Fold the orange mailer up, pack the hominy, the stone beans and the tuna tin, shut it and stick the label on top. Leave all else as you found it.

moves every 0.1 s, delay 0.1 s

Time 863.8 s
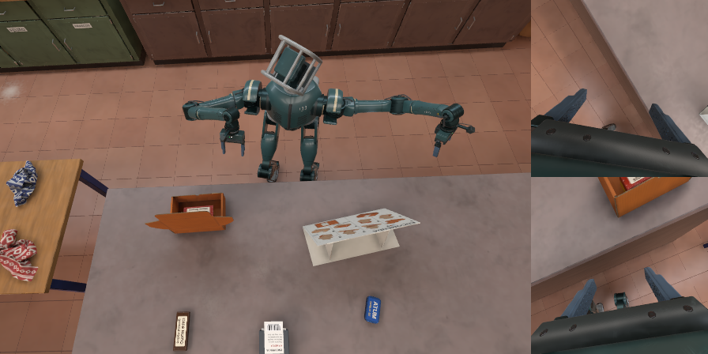C565 R443820429493591460402500518085e391806485 L694812423521596480431500427110e654808484

B482535458
B481537457
B481538456
B481539455
B481539454
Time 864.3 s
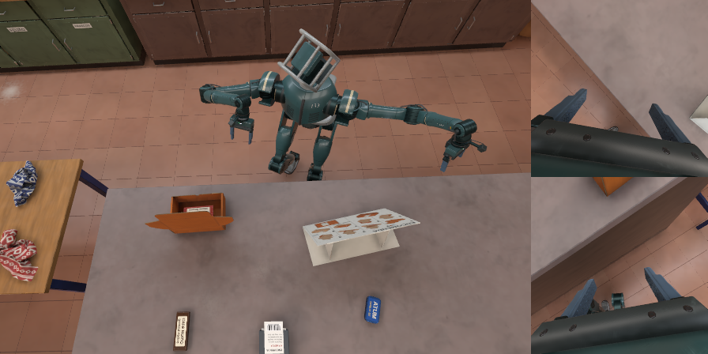C565 R454820450485591462407500536085e415806517 L700812399517596476419500441110e673808464

B480539454
B480540454
B480540453
B480541452
B480540453
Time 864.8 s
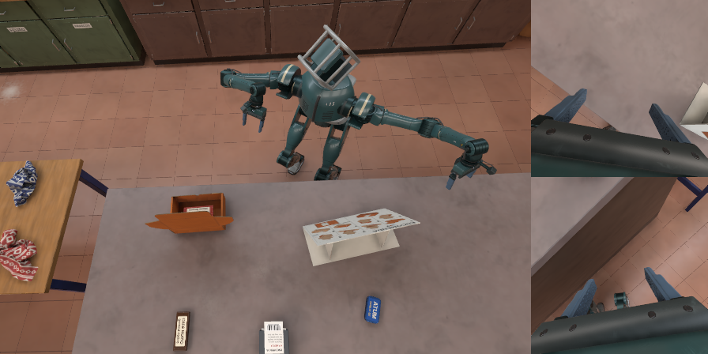C565 R467821467479591465414500550085e436806537 L701812377513596474411500455110e684808448

B480540453
B480540453
B480540454
B480539455
B481538455
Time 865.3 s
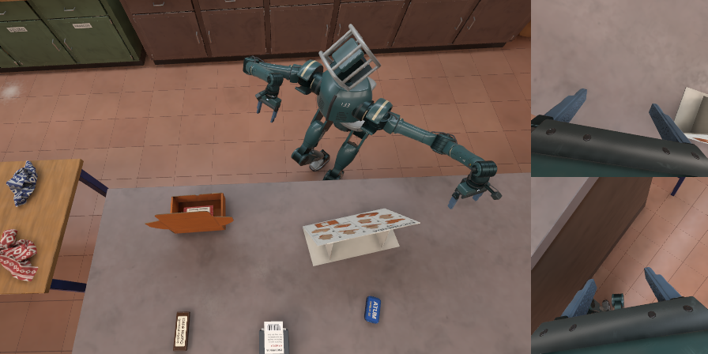C565 R486821485473591469425500567085e473806562 L698812350508596472404500473110e696808421

B481537456
B482536457
B482536458
B483535460
B483533462
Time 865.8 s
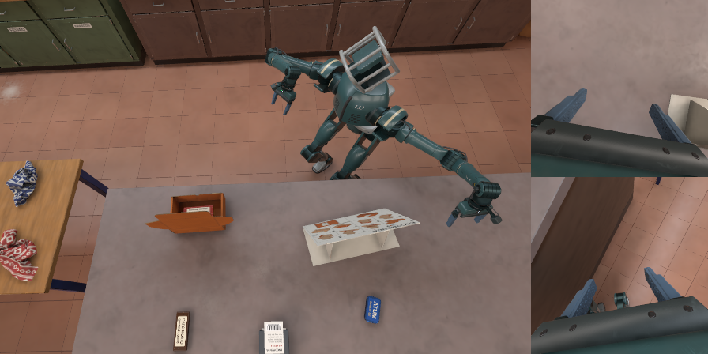C565 R503821496469591474436500577085e498806572 L691812330503596471401500488110e700808403

B484531463
B485529465
B486528467
B486527469
B487525471
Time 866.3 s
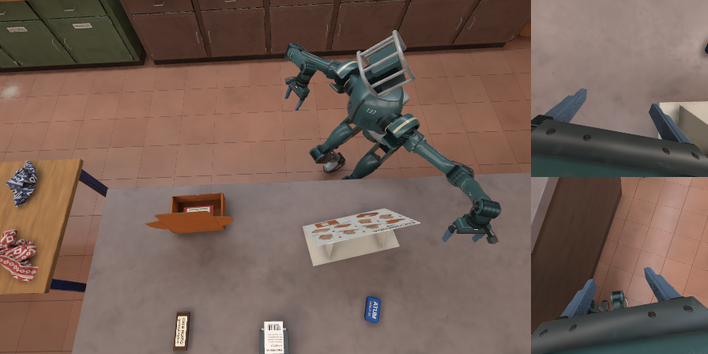C565 R519821503465591479448500585085e526806580 L683812313499596471400500502110e702808384

B488522473
B489520476
B490518478
B492517481
B493514483
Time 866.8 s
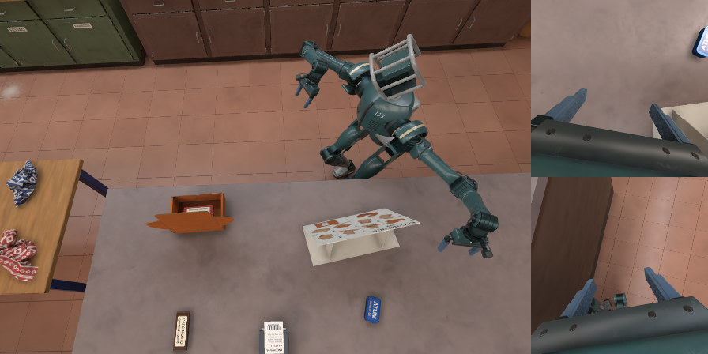C565 R532821507463591482457500590085e546806583 L676812302496596471401500512110e701808370

B494512486
B494510488
B496507491
B497505494
hold
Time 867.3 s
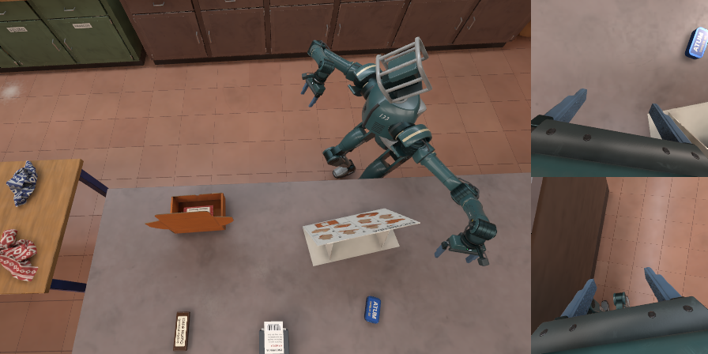C565 R539820509462591484461500592085e556806584 L672813296495596471401500517110e701808363

hold
hold
hold
hold
L494519484495505504500
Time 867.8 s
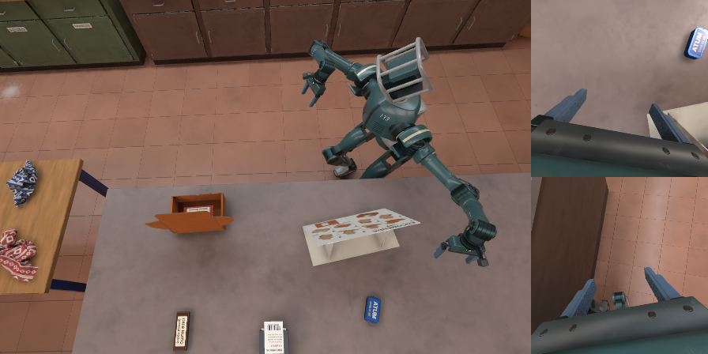C565 R539821509462591484462500592085e557806584 L671812296495596471402500518110e701808363

L487537467490509507500
L479541462488510508500
L469537464487511509500
L459532467486511509500
L453527469486510508500
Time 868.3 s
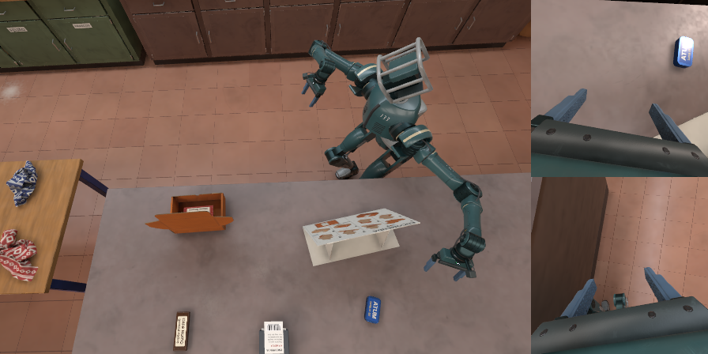C565 R539821509462591484462500592085e557806584 L662829280479588458406494533110e705810365

L448521473486510508500
L445516476485509508500
L445512480485508507500
L445510483485508506500
L446507485485508506500
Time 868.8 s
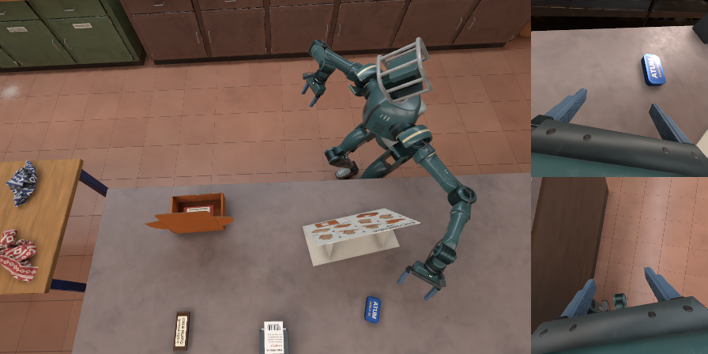C565 R539821509462591484462500592085e557806584 L635840266459571442414493551110e697811361

L448504487486507506500
L451503489487506505500
L457502491489505504500
L474500495493503503500
hold
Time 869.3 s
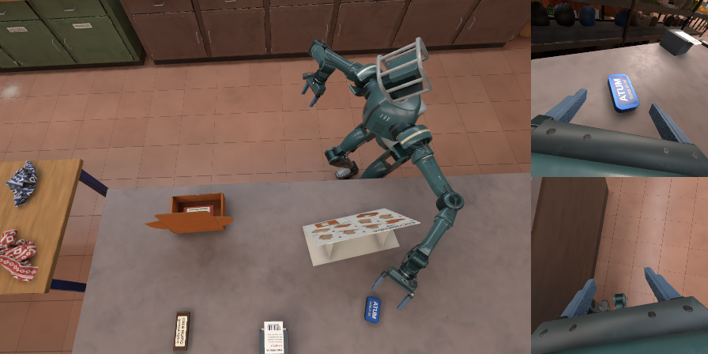C565 R539821509462591484462500592085e557806584 L606843258445550433422500563110e682812355

hold
L500500500
L498502499
L493510494500501500500
L488518488
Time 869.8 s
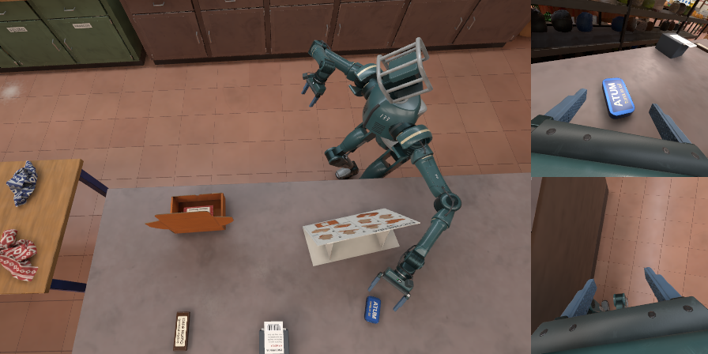C565 R539821509462591484462500592085e557806584 L606843258445549432423500563110e682813355

L485521485500501500500e471504494
L485519484500501500500e466504495
L488513485e467508497
L491511489
L495507494
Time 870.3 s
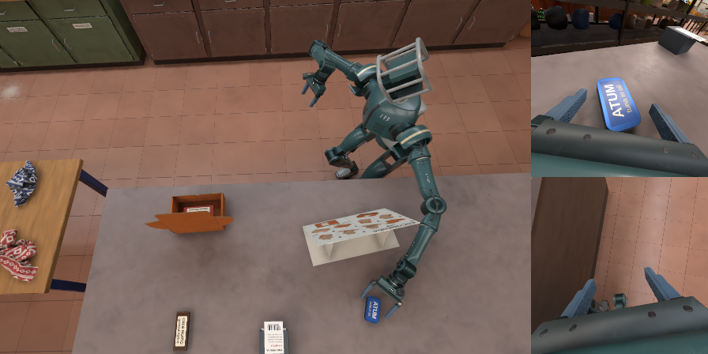C565 R539821509462591484462500592085e557806584 L599852250443549433424500565110e666816352

L498502498
hold
L500500500500500500460
L500500500500500500460
L500500500500500500460
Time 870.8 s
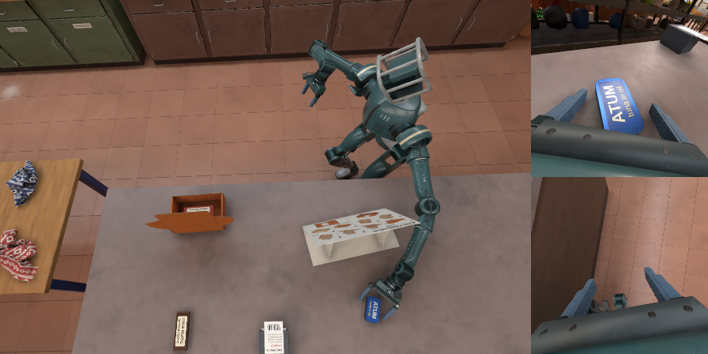C565 R539821509462591484462500592085e557806584 L597854249444549433424500565105e662817352

L501500500500500500460
L501500500500500500460
L500500500500500500460
L499500500500500500490
L499500500500500500490
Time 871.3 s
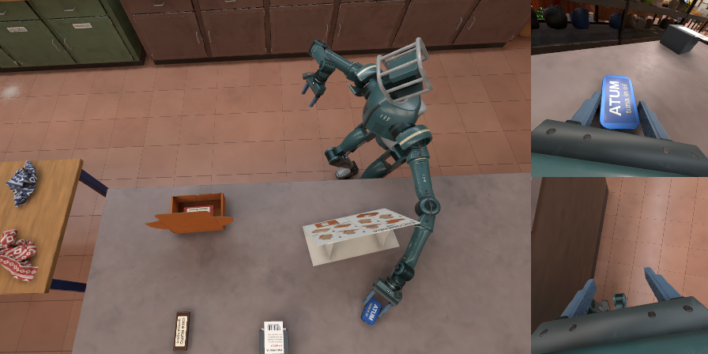C565 R539821509462591484462500592085e557806584 L598854249444549433424500565058e662817352

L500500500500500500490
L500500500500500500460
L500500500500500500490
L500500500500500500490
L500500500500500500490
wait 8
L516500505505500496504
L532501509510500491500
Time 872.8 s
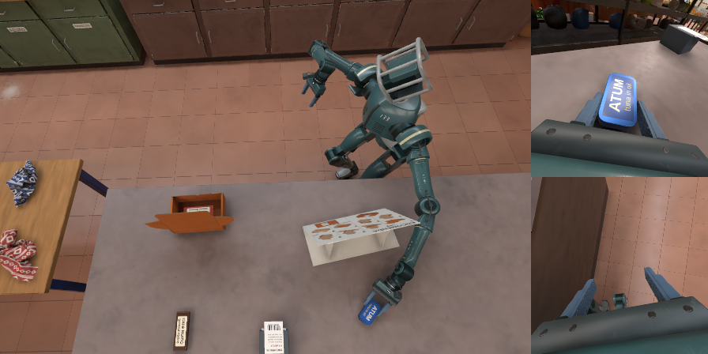C565 R539821509462591484462500592085e557806584 L597854249443549433424500565058e662817352

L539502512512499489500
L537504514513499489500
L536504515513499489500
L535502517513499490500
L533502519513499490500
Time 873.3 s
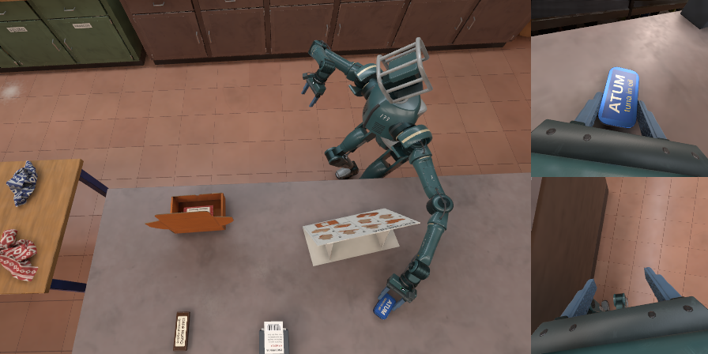C565 R539821509462591484462500592085e557806584 L616855256455571445423500564058e675812353

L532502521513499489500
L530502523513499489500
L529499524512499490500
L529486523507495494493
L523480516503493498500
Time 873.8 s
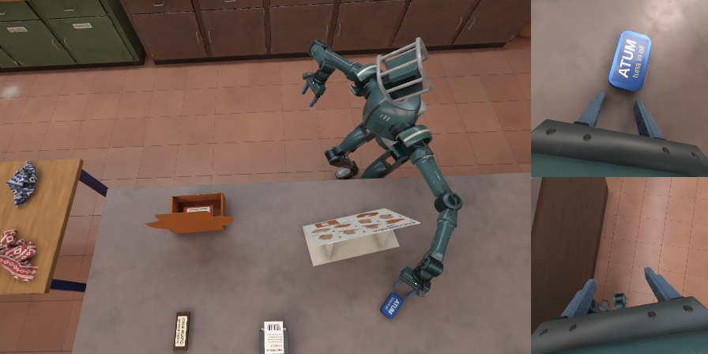C565 R539821509462591484462500592085e557806584 L635855269473590465421500561052e687811356

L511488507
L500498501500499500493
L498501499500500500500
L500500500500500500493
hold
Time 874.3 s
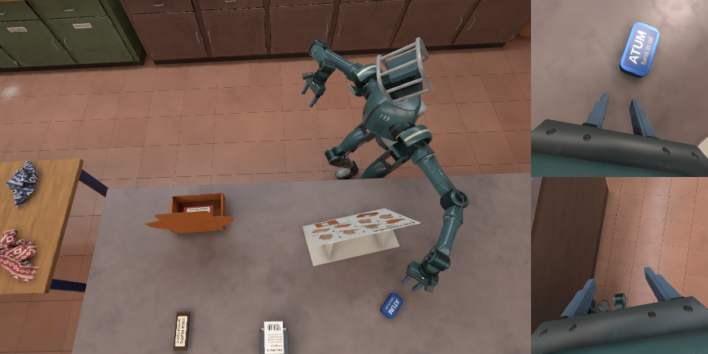C565 R539821509462591484462500592085e557806584 L639850272476590464418500557033e689811357

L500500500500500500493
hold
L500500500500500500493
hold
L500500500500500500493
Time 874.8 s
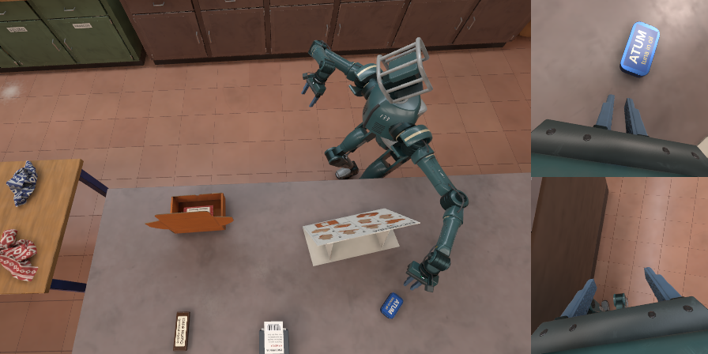C565 R539821509462591484462500592085e557806584 L640850273476590464418500557017e689811357

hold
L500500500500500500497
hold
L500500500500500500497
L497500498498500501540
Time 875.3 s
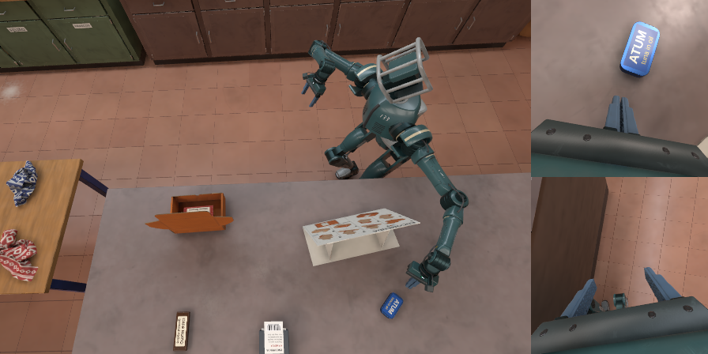C565 R539821509462591484462500592085e557806584 L640850273476590464418500557000e689811357

L491499493496499503540
L487498490494498504540
L486498489494498504540
L486498489494499504540
L486498489493499505540
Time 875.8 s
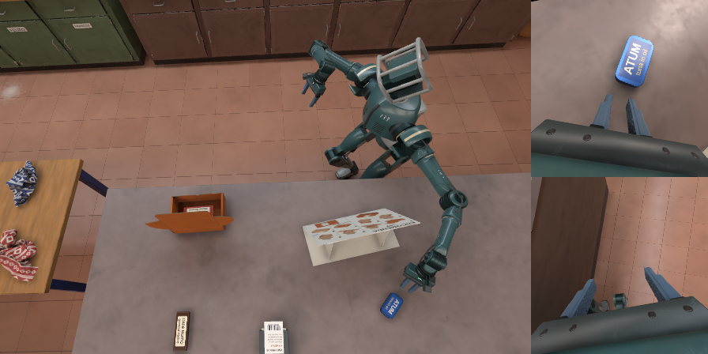C565 R539821509462591484462500592085e557806584 L635850269472586457416501555030e688811357

L487498489493499505540
L487498489493498504540
L486498489494498504540
L486498489494499505534
L486503486495499504500
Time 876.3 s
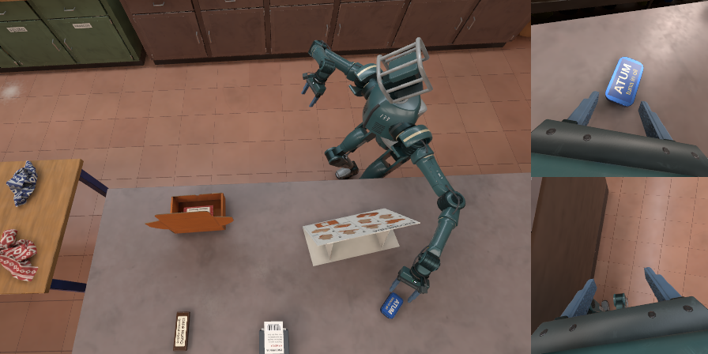C565 R539821509462591484462500592085e557806584 L627849262467577446415500553075e685811356

L485511480
L485515478499500500497
L489513483
L494508490
L497503496
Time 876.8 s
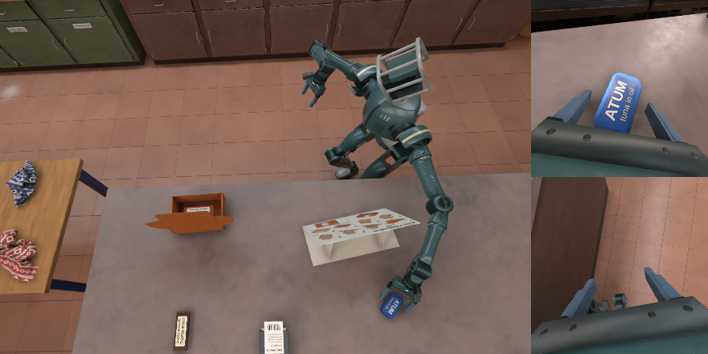C565 R539821509462591484462500592085e557806584 L620854253465573442415500552090e672812352

hold
L500500500
L500500500500500500460
L500500500500500500460
L500500500500500500460
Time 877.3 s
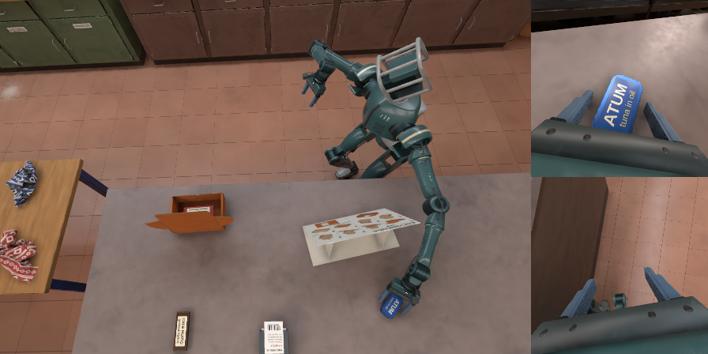C565 R539821509462591484462500592085e557806584 L619855252465573442414500552085e670813352

L500500500500500500460
L500500500500500500460
L500500500500500500460
L500500500500500500490
L500500500500500500490
L500500500500500500490
hold
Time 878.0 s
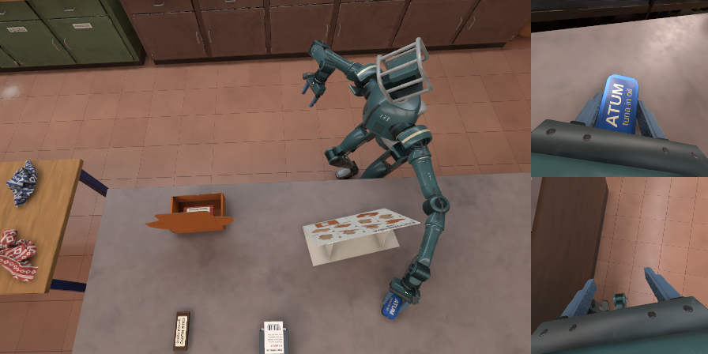C565 R539821509462591484462500592085e557806584 L619855252465573442415500552057e670813352

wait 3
L501493501
L505486504
L519480511502497500500
L533478518503494499500
L540480523503493499500
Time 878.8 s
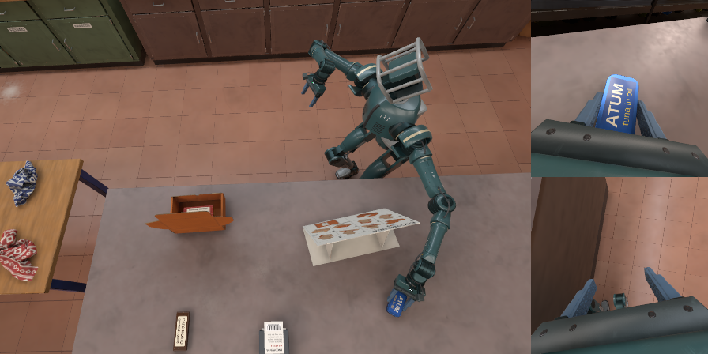C565 R539821509462591484462500592085e557806584 L627847256468575442412500548057e680811354

L542483526504493499500
L542486529504493499500
Re500500501 L542488531504492499500e540507519
L542490531503492499500e536510520
L540492531503493499500e533506520
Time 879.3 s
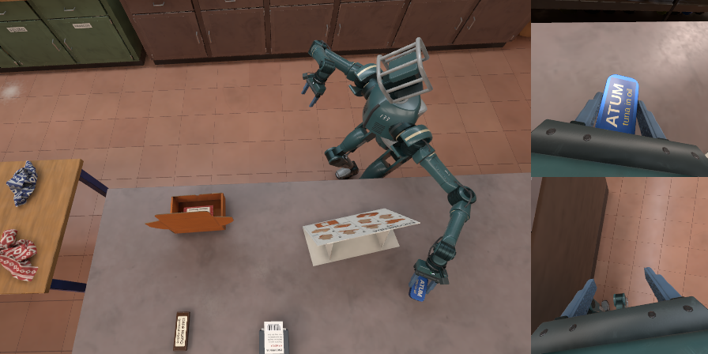C565 R539820509462591484462500592085e557806584 L647840271477578442407499536057e700813362

L539494531504493499500e531505523
L538494531504493499500
L536496530503493499500
L533497529502494498500
L531497528502494498500e520506522
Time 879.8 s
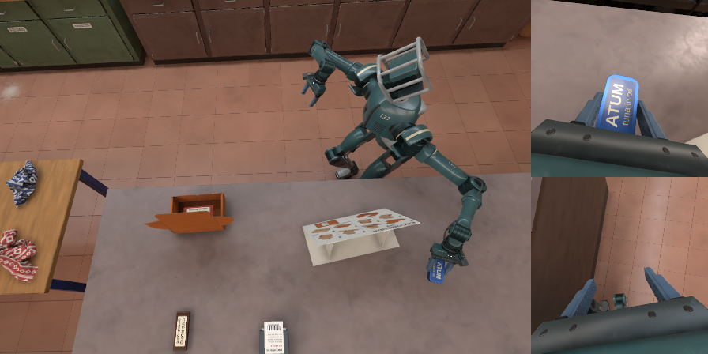C565 R539821509462591484462500592085e557805584 L669836289487582444402500522057e719816378

L527498524503494499500
L516499514
L505499505
hold
hold
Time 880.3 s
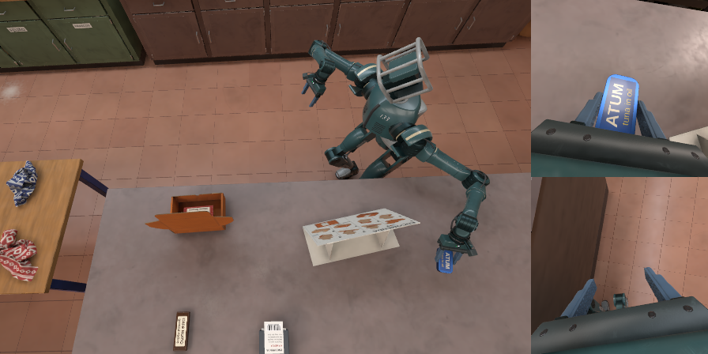C565 R539821509462591484462500592085e557806584 L677835296491583445401500517057e723817383

hold
R500496500e500496500 L500496500e500496500
R500490500e500490500 L500490500e500489500
R500483500e500483500 L500483500e500483500
R500477500e499479499 L500477500e500479499
R500476500e499479498 L500475500e499479499
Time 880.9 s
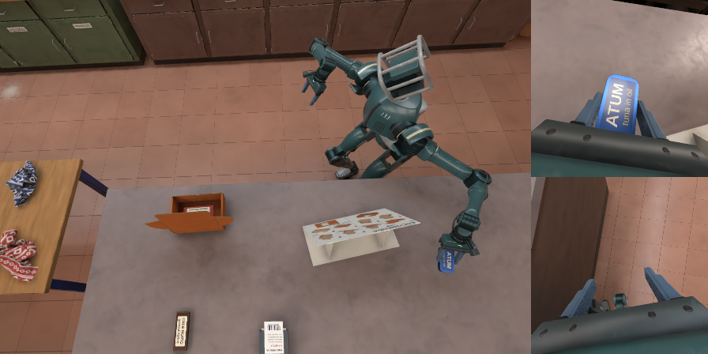C565 R539815509462591484462500592085e557799583 L677829296491583445401500517057e723811383

R500478500e499481499 L500478500e499481499
R500480500e500481500 L500480500e500481500
R500484500e500483500 L500483501e500483501
R500483500e500482500 L500482501e500482501
R500480500e500479501 L500479500e500479500
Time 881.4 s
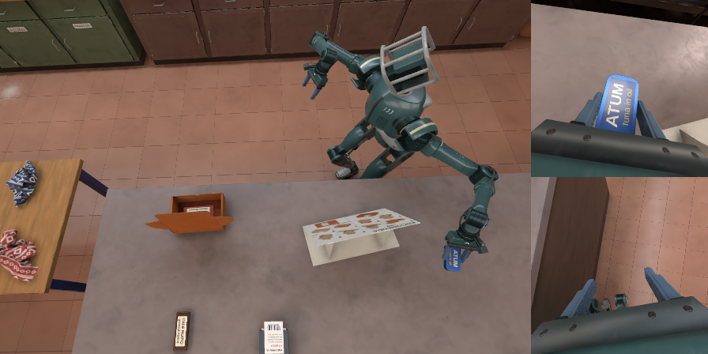C565 R539804509462591484462500592085e557790583 L677819296491583445401500517057e723802382

R500478501e501478501 L500478500e500478500
R500479501e500480500 L500479500e500479500
R500480500e500480500 L500480500e500479500
R500484500e501481501 L500483500e501481501
R500490500e501486502 L500490500e502485502
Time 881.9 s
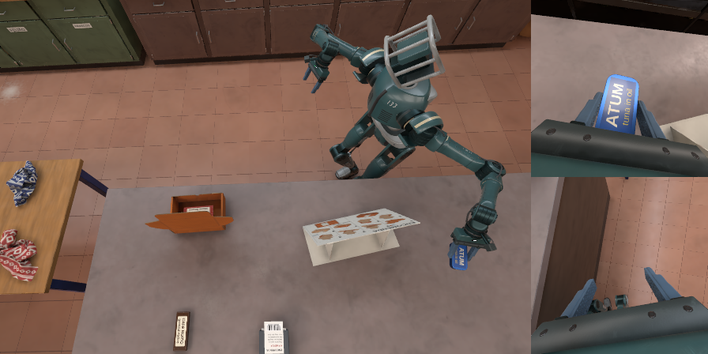C565 R539793509462591484462500592085e557779583 L677808296491583445401500517057e723791383

Le501495502
hold
L500499500
hold
hold
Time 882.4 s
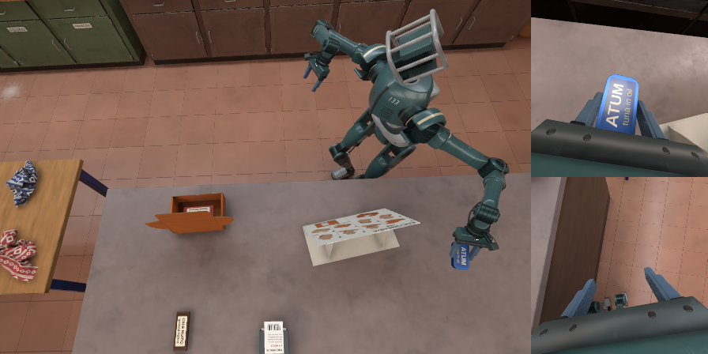C565 R539790509462591484462500592085e557775584 L677805296491583445401500517057e723787383

hold
B501499501
B502497502
B503496503
B503494504
B504493506
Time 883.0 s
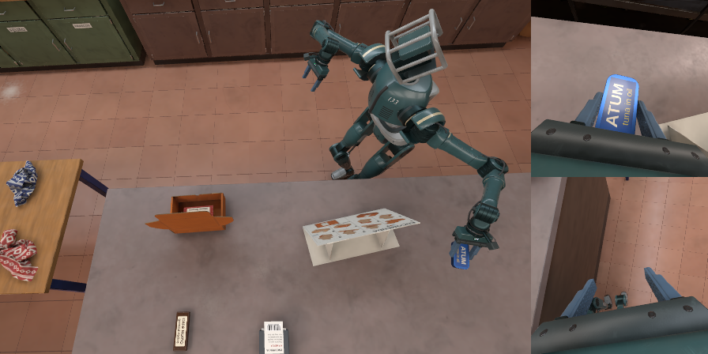C565 R538790509462591484461500592085e555775584 L677805297491583445401500516057e722787385

B506491507
B507490508
B508488509
B509487510
B510485512
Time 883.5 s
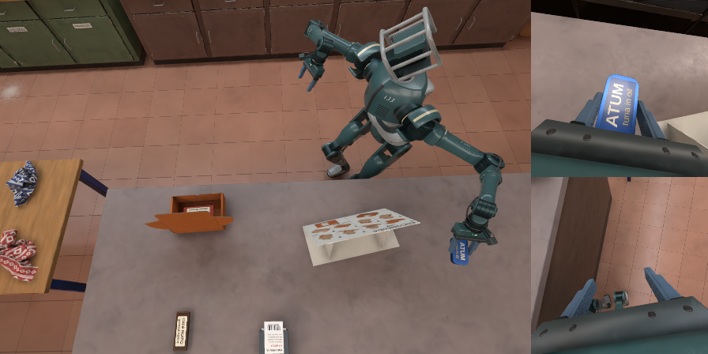C565 R533790509463591483459500591085e548775585 L677805301492583445401500514057e720787389

B510484513
B511483514
B512481514
B514480515
B514479517
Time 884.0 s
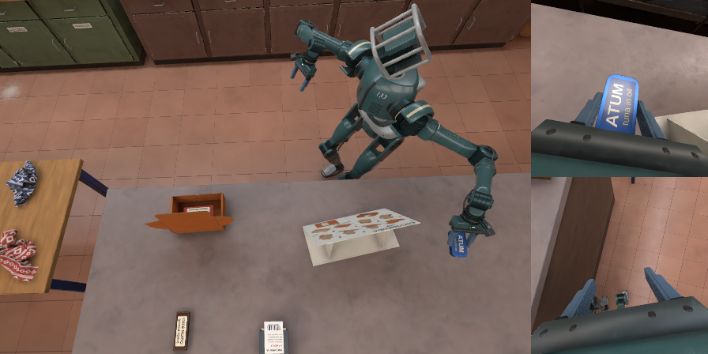C565 R521790509464591481454500589085e531775586 L677805310495583445400500508057e715787401

B515477518
B516476519
B517475519
B518474520
B518472522
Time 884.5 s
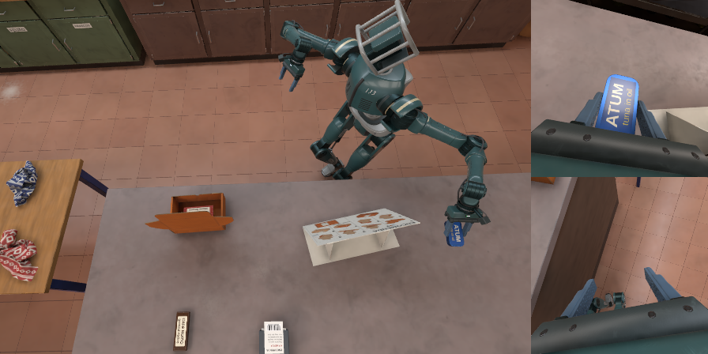C565 R508790509465591479448500585085e515775585 L677805319499583444400500502057e709787412

B519471523
B520471523
B521470524
B521469525
B522468525
